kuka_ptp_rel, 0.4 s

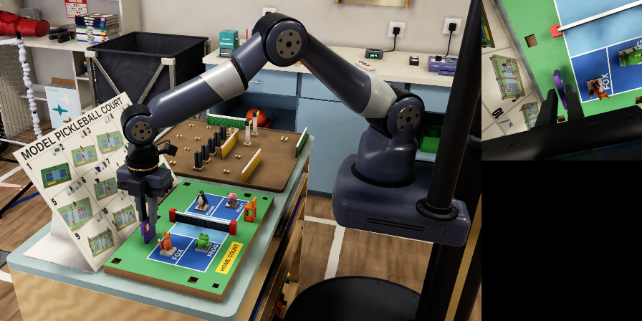R joints -35 64 49 0 68 127, 562 353 86, 0 0 -100, -100 3 0, 16. Torso joints 441. Base. Camera 120 1118 656, 25 -86 -44, -96 -29 1

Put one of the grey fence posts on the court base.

PTP_REL {A1 5.91, A2 -8.36, A3 9.85, A4 -0.04, A5 -1.48, A6 -5.90}
GRIP(31.7)
